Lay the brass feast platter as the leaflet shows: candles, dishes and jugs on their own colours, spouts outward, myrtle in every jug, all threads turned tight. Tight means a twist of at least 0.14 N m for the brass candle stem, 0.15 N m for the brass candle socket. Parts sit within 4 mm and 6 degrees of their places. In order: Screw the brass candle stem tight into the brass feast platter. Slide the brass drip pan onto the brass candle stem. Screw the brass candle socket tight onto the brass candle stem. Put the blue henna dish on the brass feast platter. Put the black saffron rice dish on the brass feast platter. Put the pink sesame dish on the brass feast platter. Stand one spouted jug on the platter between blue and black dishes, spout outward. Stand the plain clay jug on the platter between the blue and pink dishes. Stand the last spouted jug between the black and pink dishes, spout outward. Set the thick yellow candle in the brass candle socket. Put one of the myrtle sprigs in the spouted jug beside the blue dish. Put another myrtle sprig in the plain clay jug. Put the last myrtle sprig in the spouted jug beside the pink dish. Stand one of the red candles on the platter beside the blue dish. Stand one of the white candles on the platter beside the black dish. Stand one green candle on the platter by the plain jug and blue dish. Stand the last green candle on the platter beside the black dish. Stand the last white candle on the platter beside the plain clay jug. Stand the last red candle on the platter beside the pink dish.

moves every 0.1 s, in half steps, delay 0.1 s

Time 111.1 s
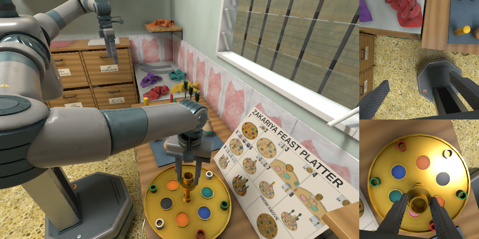C535 R506631344500600500400500505047e441539295 L401581521500600500551500414128e347511587

R497498500500354500500
R496496502500354500500
R496498502500354500500
R497498500500354500500
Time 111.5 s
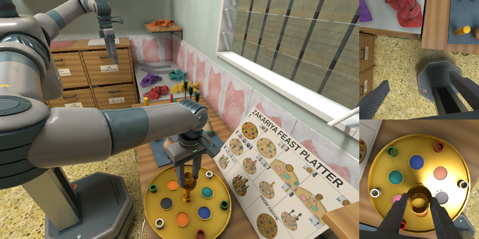C535 R506631345500600500427500432047e442539295 L401581521500600500551500414128e347511587

R497498500500354500500
R497498500500354500500
R497496500500360500500
R497496500500398500500
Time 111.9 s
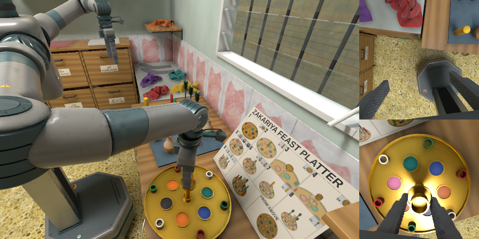C535 R506631344499600500498500400047e442540295 L401581521500600500551500414128e347511587

R497496500500440500500
hold
hold
hold
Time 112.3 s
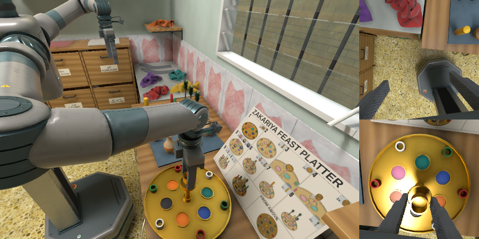C535 R506631344499600500524500403047e442540295 L401581521500600500551500414128e347511587

hold
R497498500500502497482
R497498500500512497500
R496498502500550500500
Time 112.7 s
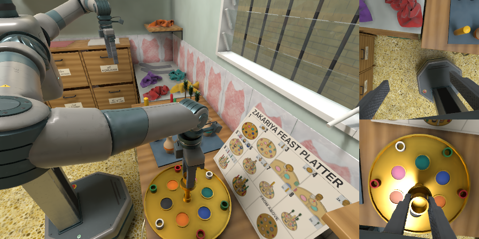C535 R507631344500600500522500403035e441539295 L401581521500600500551500414128e347511587

R496498502500592500500
R496498502500624500493
R496498502500640500504
R496498502500646500500
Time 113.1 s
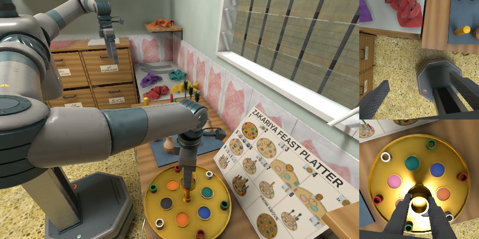C535 R507631344500600500467500406036e441539295 L401581521500600500551500414128e347511587

R496498502500648500500
R496498502500648500500
R496498502500648500500
R496498502500648500500
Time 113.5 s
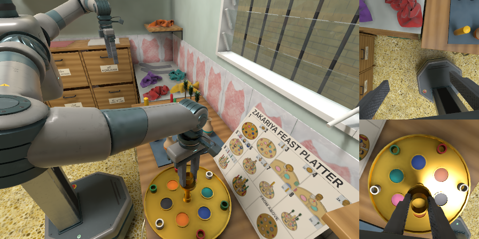C535 R507631344500600500409500459036e441539294 L401581521500600500551500414128e347511587

R496498502500648500500
R496498502500648500500
R496498502500648500500
R496498502500648500500
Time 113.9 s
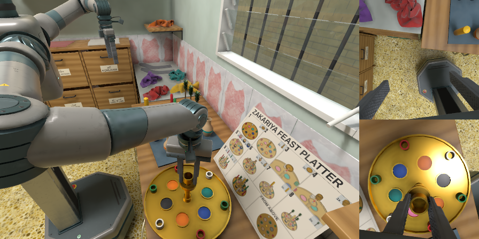C535 R507631344500600500408500538036e441539294 L401581521500600500551500414128e347511587

R496498502500646500500
R496498502500646500500
R496498502500648500500
R496498502500648500500
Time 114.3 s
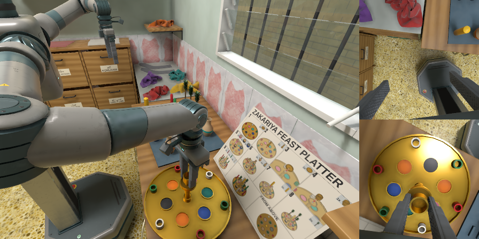C535 R507631344500600500463500593036e441539295 L401581521500600500551500414128e347511587

R496498502500646500500
R496498502500632500500
R496498502500616500500
R496498502500592500500
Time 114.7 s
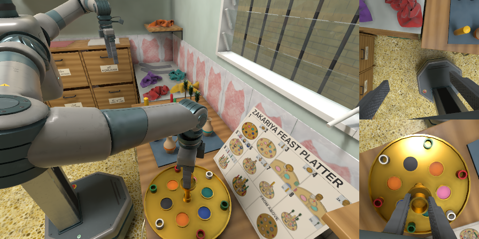C535 R506631344500600500536500593036e441539295 L401581521500600500551500414128e347511587

R499498501500570500500
R499498501500544500500
hold
R499498501500512500500
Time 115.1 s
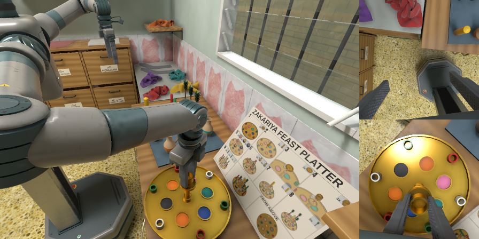C535 R506631344500600500561500579036e442539295 L401581521500600500551500414128e347511587

hold
hold
hold
R497498500500500500516
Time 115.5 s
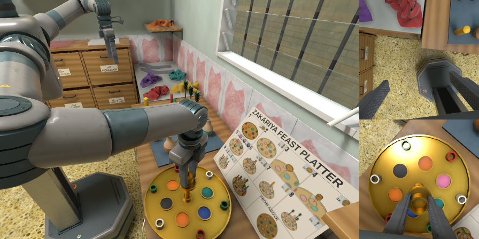C535 R506631344500600500564500577036e442540295 L401581521500600500551500414128e347511587

hold
hold
hold
hold
hold
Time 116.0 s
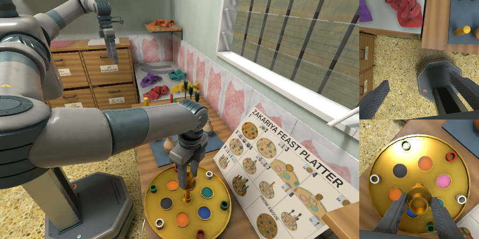C535 R507631344500600500564500577052e442540295 L401581521500600500551500414128e347511587

hold
R496482502
R497464503
R493438507
R483422517
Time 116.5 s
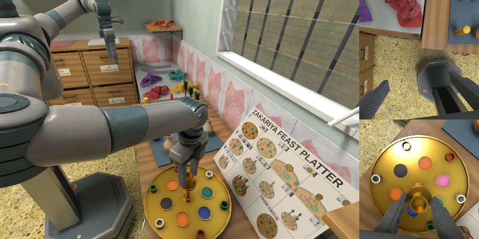C535 R506627345500600500564500577052e441538294 L401581521500600500551500414128e347511587

R460428548499494499500
R435446579500484500515
R416476605500472500500
R408500614500464500500
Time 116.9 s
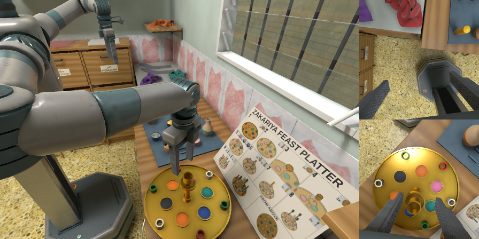C535 R499618355500600500558500581067e441536294 L401581521500600500551500414128e347511587

R407518618500458500500
R407526618501456501500
R408532620501456501500e545608543
R412534621501456501500
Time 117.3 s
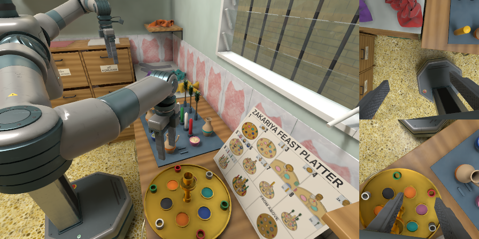C535 R486621371500600500541500591067e444545296 L401581521500600500551500414128e347511587

R417538625501454501500
R422540628500454500500
R431544630500454500500
R442548633500456500500
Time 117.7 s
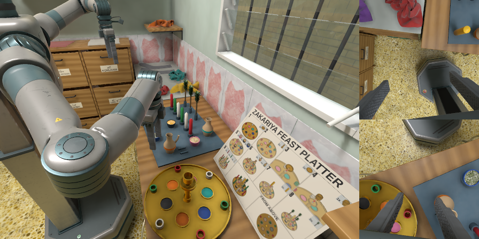C535 R472628393500600500514500599067e455570311 L401581521500600500551500414128e347511587

R459552635501456501500e560604629
R476558635501456501500e557584632
R492556625500454500500e551560620
R498550609501454499500e545536606
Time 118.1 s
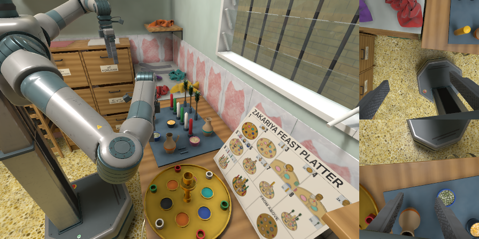C535 R468638414499600500489500599067e464585331 L401581521500600500551500414128e347511587

R502540588501454499500e534520583
R503530566501456499500e526512563
R500520544501462499500
R499512527501468499500
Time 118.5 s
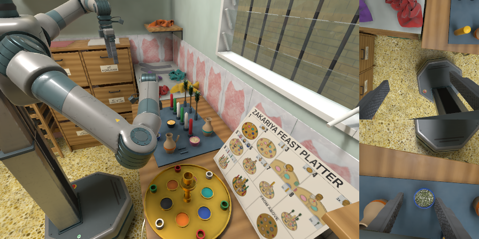C535 R468643427500600499465500594067e469588343 L401581521500600500551500414128e347510587

R499506516
R499502507
hold
hold
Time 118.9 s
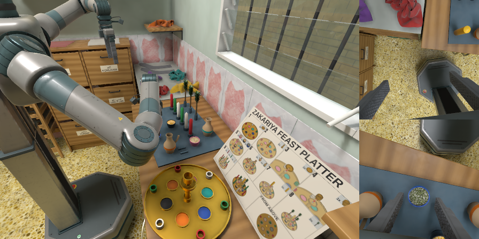C535 R469644429500600500458500591067e469589345 L401581521500600500551500414128e347511587

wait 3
R498500496
hold
hold
R499498499
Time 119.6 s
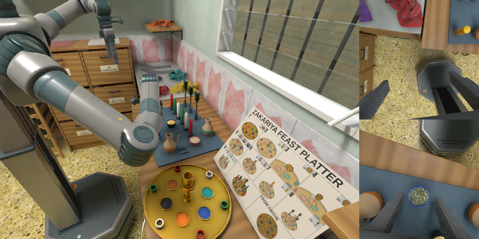C535 R469645428500600500458500591067e469589344 L401581521500600500551500414128e347511587

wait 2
R499510501
R499524501
R497542500
R499550499
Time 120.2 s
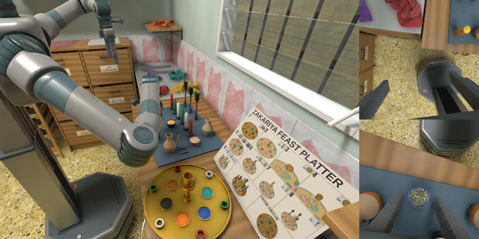C535 R469648428500600500458500591067e468590344 L401581521500600500551500414128e347511587

R499544499
R499532499
R499520499
hold
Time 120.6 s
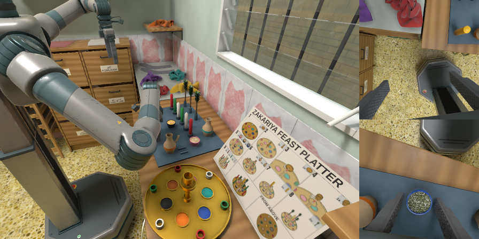C535 R469654428500600500458500591067e467592344 L401581521500600500551500414128e347511587

hold
hold
R497498500500500500460
R497498500500500500460
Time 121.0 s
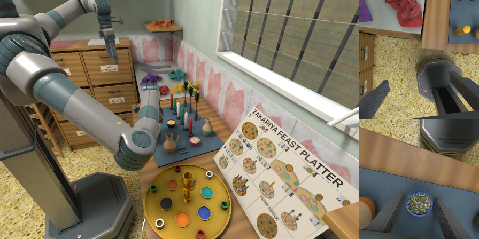C535 R469655428500600500458500591065e466592344 L401581521500600500551500414128e347511587

R497498500500498500460
R500500500500500500490
R500498500500500500490
R500498500500500500490
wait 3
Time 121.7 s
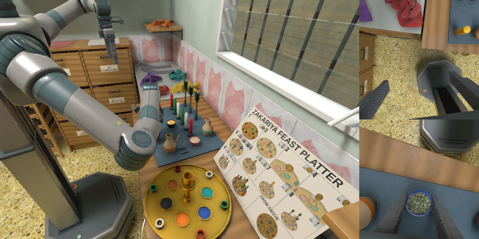C535 R469655428500600500457500590051e466593344 L401581521500600500551500414128e347511587

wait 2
Re508488500
Re520466500
Re530448501
Re534436502
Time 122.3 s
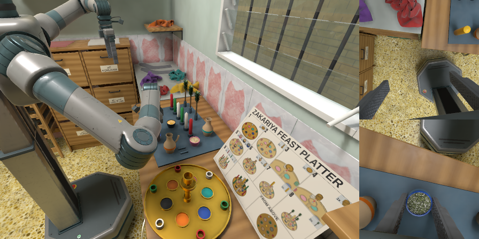C535 R469655428500600500457500590051e469589344 L401581521500600500551500414128e347510587

Re535434503
Re534432505
Re531436508
Re530436512
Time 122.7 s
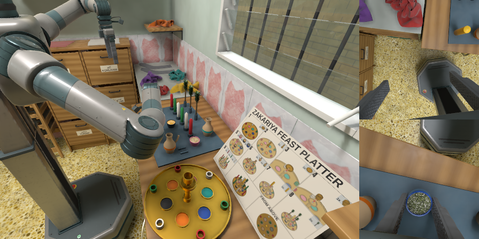C535 R469655429500600500457500590051e473581344 L401581521500600500551500414128e347511587

Re529436513
Re529432516
Re527434521
Re526434522
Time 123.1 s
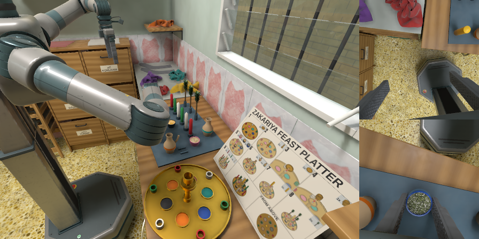C535 R469655428500600500457500590051e478568346 L401581521500600500551500414128e347510587

Re526430525
Re525430529
Re523430531
Re521434533
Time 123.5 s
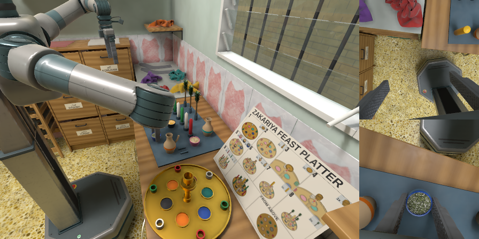C535 R469655428500600500457500590051e482557350 L401581521500600500551500414128e347511587

Re519434538
Re518432542
Re517432546
hold
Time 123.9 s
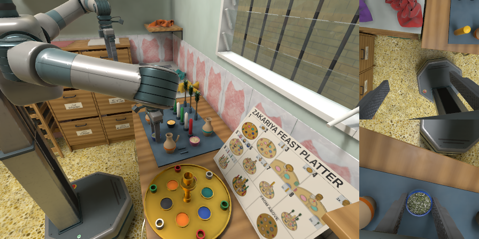C535 R469655428500600500457500590051e485546356 L401581521500600500551500414128e347510587

hold
hold
hold
hold
hold
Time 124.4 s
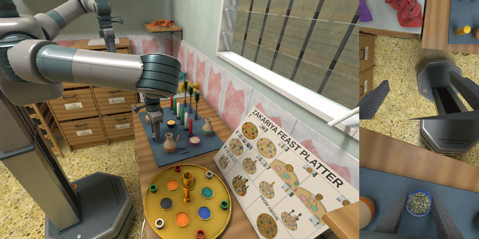C535 R469655428500600500457500590051e486543358 L401581521500600500551500414128e347510587

R497488500
R497474500e498494490
R499446499500496500500e494492475
R498422496500490500500e492474470 Le503502500
R500392492500484500500e489450465
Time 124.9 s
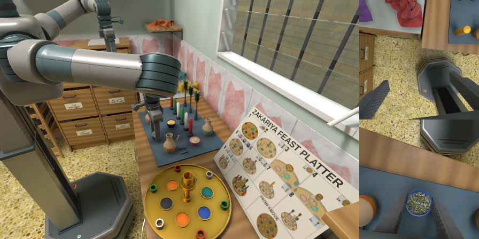C535 R469650428500600500456500590051e485541355 L401581521500600500551500414128e347510587

R500372483500478500500e485430458
R502362469500476500500e476424438
R503362448500474500500e464430422
R507376423499474501500e452446399
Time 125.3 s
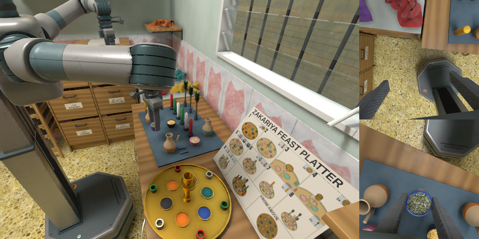C535 R469631425500600500446500584051e481530345 L401581521500600500551500414128e347511587

R508390402499474501500e439464381
R510410382499474501500e425486367
R514428370499474501500e412506355
R515446360499474501500e400526355
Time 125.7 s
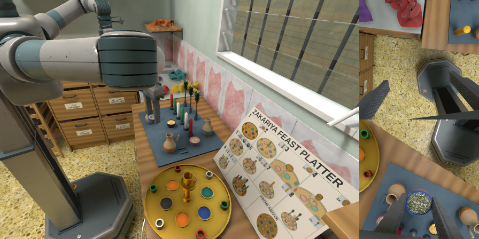C535 R471613410500600501435500576051e470526324 L401581521500600500551500414128e347511587

R515458354499474501500
R515466351497474500500
R518470351499474499500
R522470352499474499500
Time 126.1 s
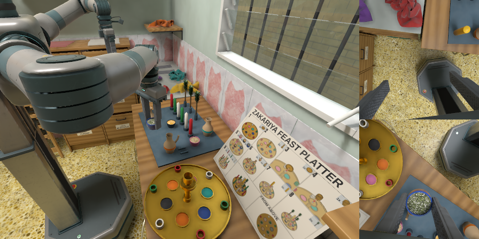C535 R474607388500600501425499566051e452534302 L401581521500600500551500414128e347511587

R526470354497474500500
R535468356497474500500
R545468357497474500500e418554452
R558468364497474500500e440544467
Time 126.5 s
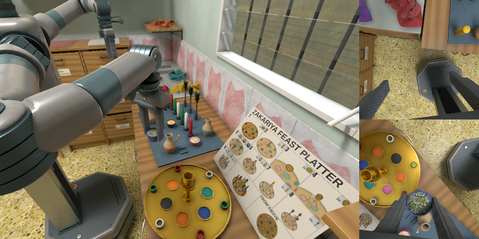C535 R478602368500600501417499555051e438542292 L401581521500600500551500414128e347511587

R571468371497474500500e464530482
R588468385497474500500e494510497
R602470399497474500500
R618476417497474497500
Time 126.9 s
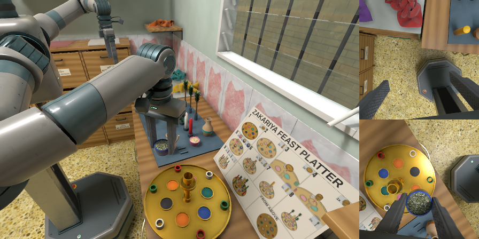C535 R488598347499600501410499543051e430549288 L401581521500600500551500414128e347511587

R629488432497474497500
R629518443497474497500
R619550453497476497500
R593588464497476497500
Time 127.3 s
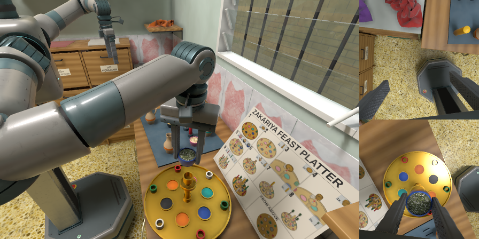C535 R510597335498600501404498528051e439542293 L401581521500600500551500414128e347511587

R564616473498474496500
R535636484498474496500
R515646490498474496500e522498515
R504650496500474497500e524498518
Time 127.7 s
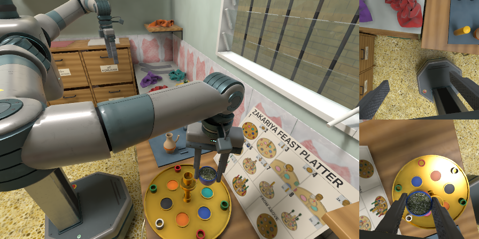C535 R520615331499600501401498514051e443541296 L401581521500600500551500414128e347511587

R500648497500474497500e529498522
R499638499500474497500
R499620499500474497500
R497596497499474499500
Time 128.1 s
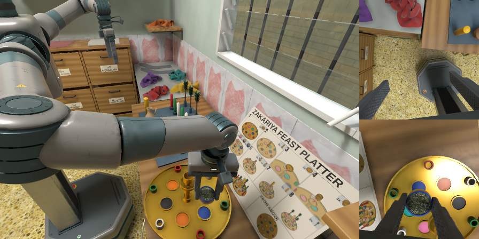C535 R521638331499600500400499500051e448541299 L401581521500600500551500414128e347510587

R497574497499474499500
R497548500500478500500
R497530500500482500500
R497514500500488500500
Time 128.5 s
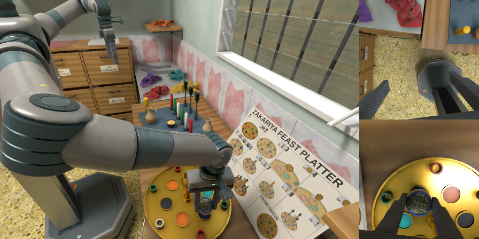C535 R521650330499600500401499486051e451542302 L401581521500600500551500414128e347510587

hold
hold
hold
hold
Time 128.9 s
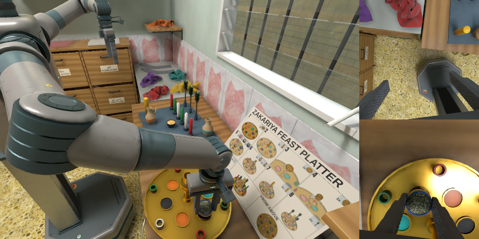C535 R521651330499600500402499482051e452543302 L401581521500600500551500414128e347510587

hold
hold
R496494502
hold
hold
R497496503
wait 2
R497502500e497516500
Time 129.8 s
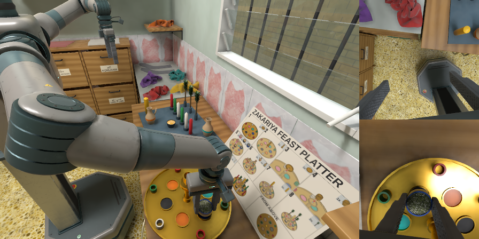C535 R521651331499600500402499482051e452543302 L401581521500600500551500414128e347510587

R497508500
R497514497
R499514499
R497514500
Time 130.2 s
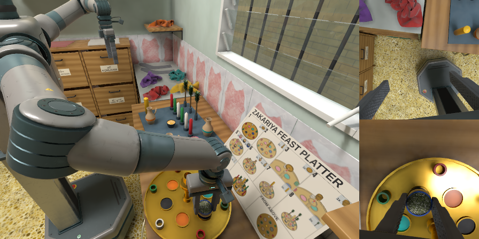C535 R521652330499600500402499482051e451545302 L401581521500600500551500414128e347511587

R499510501
hold
R497502500
hold
